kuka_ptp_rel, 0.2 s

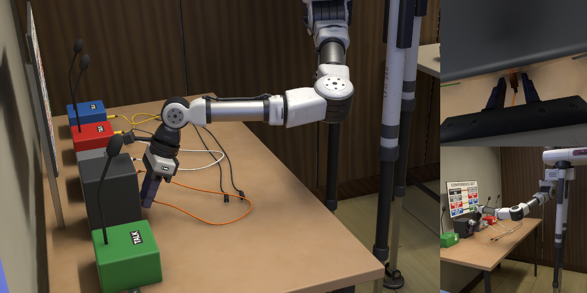R joints -71 71 88 89 -63 -68 -18, 829 240 48, 42 0 -91, 0 -100 0, 30. Torso joints 649. Base. Camera 983 1431 703, -25 -88 -41, -95 30 -5

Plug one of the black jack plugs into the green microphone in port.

PTP_REL {A1 -1.08, A2 0.53, A3 -0.55, A4 1.96, A5 -0.31, A6 -1.25, A7 -0.75}
GRIP(24.5)
